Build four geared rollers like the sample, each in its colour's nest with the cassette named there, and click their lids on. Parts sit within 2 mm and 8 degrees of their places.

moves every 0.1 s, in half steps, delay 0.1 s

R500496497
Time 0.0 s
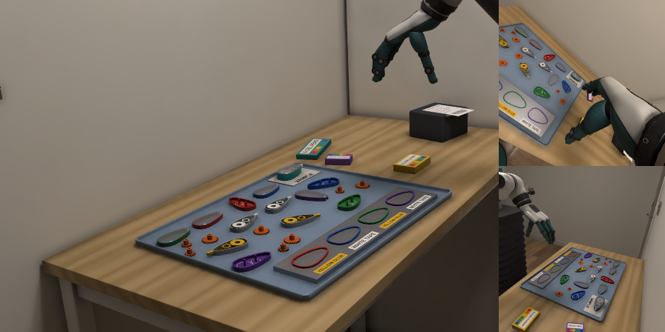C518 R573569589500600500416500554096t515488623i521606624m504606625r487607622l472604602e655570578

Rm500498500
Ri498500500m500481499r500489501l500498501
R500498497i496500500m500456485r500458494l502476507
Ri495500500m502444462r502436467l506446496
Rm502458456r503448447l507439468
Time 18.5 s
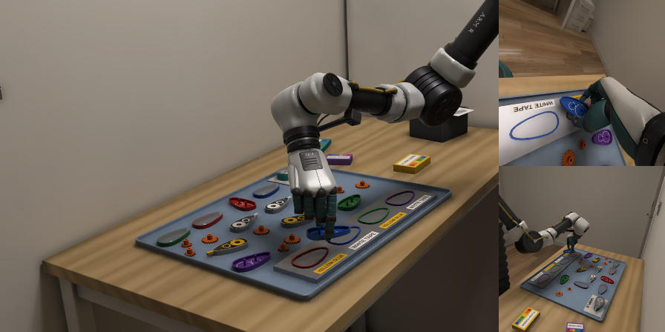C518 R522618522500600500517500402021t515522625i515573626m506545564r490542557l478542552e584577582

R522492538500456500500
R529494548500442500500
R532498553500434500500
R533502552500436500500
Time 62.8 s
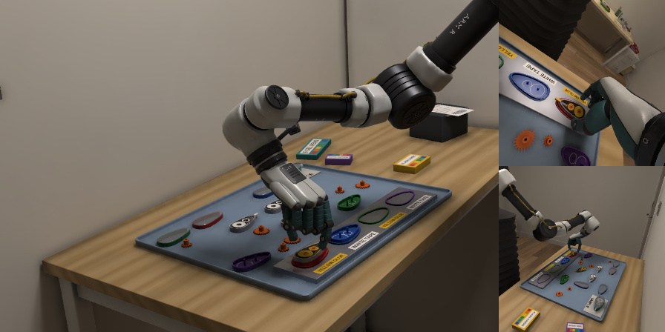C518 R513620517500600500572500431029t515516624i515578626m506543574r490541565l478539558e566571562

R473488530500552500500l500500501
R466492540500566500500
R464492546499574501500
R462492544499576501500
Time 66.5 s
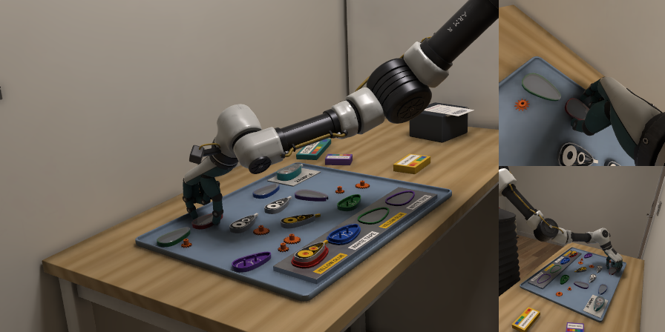C518 R465630571500600500424500565026t515518624i515576626m506543574r490541566l478539559e565570563

Rt500503501i501494500
Rt500503501i500493500
R504500499500500500500t500504500
Rt500503499i501494499r500500499
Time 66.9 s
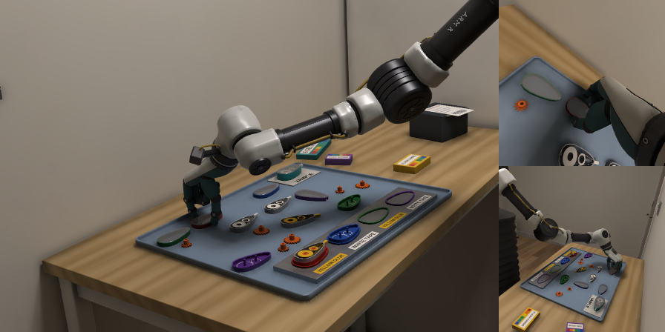C518 R465630571500600500424500565022t515521625i515573626m506543574r490541566l478539559e565570563

Rt500507498i501491498m500500497r500500497l501501498
R504492499l501501497
R504478499t500508499i501489498m500500497r500500497
R510460493m500500497r500500497l501500498
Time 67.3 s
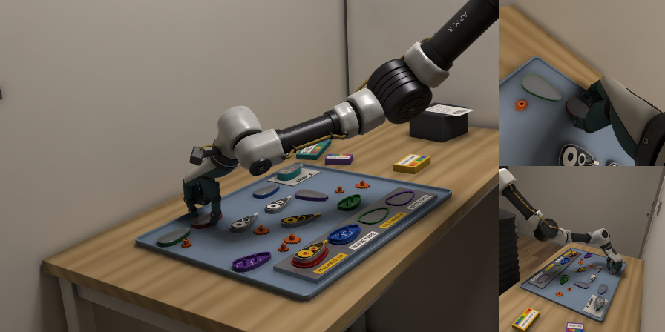C518 R465629571500600500424500565021t515522624i515572626m506543572r490541564l479540557e565570564

R521446481t501508499m500500497r500500497l500500498
R536446463m500500497r500500497l500500498
R552458442
R564472429i501492498m500500497r500501497l500501498
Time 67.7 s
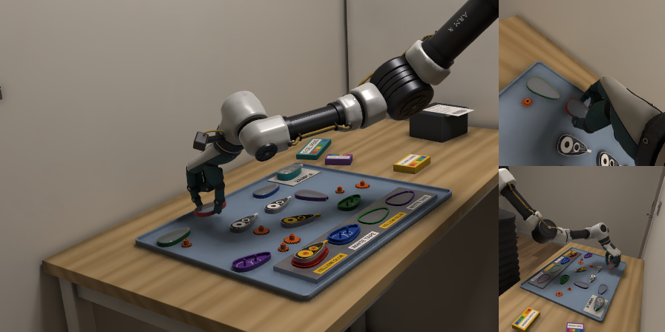C518 R470620565500600500424500565021t515521625i515571626m506543568r490540560l479540554e570571570

R570484420
R574492416
R574496416i501492499m500501498r500501499l500501499
R574498416
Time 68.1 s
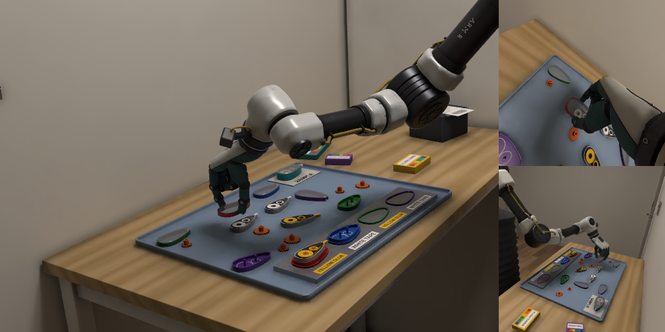C518 R484617549499600500424499565021t515521625i515571625m506543566r490541558l478541553e578578566

R574498416
R574500416
R573500417
R570502420
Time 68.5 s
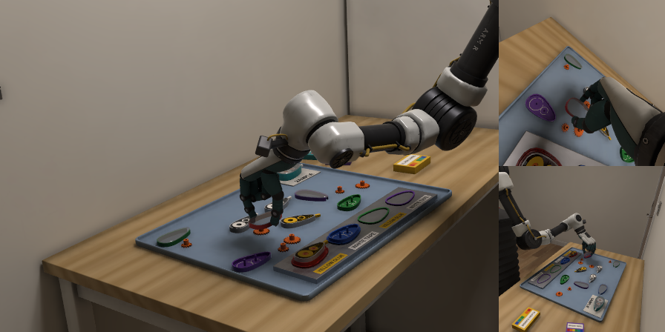C518 R499618532500600500424500565022t515521625i515571626m506544564r490542557l478541552e589587553

R567502423
R557506433
R545510449
R528512469
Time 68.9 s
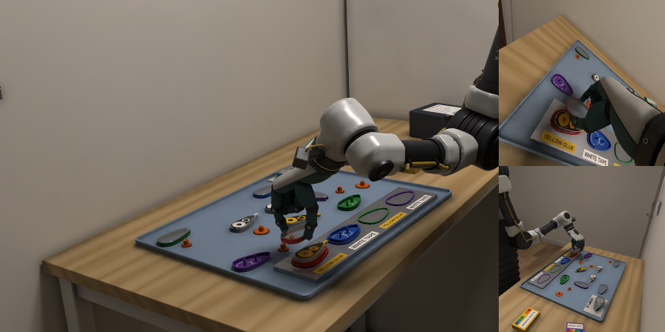C518 R512619518500600500424500565022t515521625i515571626m506544564r490542557l478541552e600591539

R513512487
R503508497
hold
hold
